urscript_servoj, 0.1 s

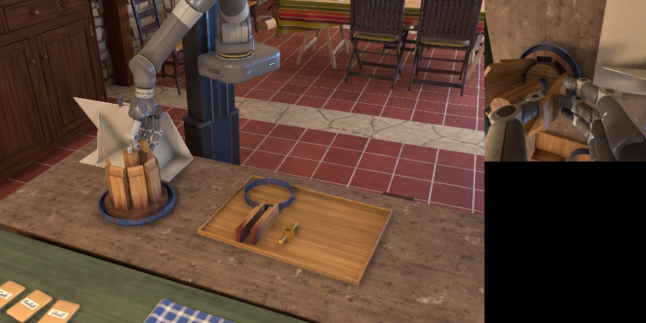R joints 41 49 -54 126 71 43 82, 78 -472 182, 2 -19 -98, -37 91 -18, 11, tips 0 -39 177, 30 4 174, 0 -5 166, -30 4 174. Torso joints 933. Base. Camera 1410 -1296 957, -62 61 -49, 71 71 -2
servoj([0.7200, 0.8532, -0.9471, 2.2058, 1.2363, 0.7580, 1.4279])
rq_move(236)
set_thumb([0.000, -0.039, 0.177])
set_index([0.030, 0.004, 0.174])
set_middle([0.000, -0.005, 0.166])
set_ring([-0.030, 0.004, 0.174])
set_torso([0.933])
set_base([0.000, 0.000, 0.0000])

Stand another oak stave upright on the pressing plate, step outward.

servoj([0.8051, 0.8383, -0.9170, 2.1802, 1.1870, 0.8457, 1.3853])
rq_move(255)
set_thumb([0.000, -0.025, 0.174])
set_index([0.030, 0.005, 0.175])
set_middle([0.000, -0.016, 0.159])
set_ring([-0.030, 0.003, 0.174])
set_base([0.000, 0.000, -0.0002])
